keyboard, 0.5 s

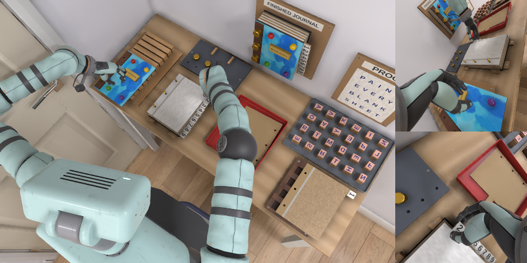R -83 986 513, -54 73 41, 58 68 -44, 21, tips 13 23 104, 20 56 105, 5 56 106. L -403 910 565, 0 100 0, -92 -1 -39, 21, tips 13 -23 104, 20 -56 105, 5 -56 105. Base. Camera 1029, -12 92 36, 99 12 0

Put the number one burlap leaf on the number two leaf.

R> d10 r1 s8 k2 l2 x1
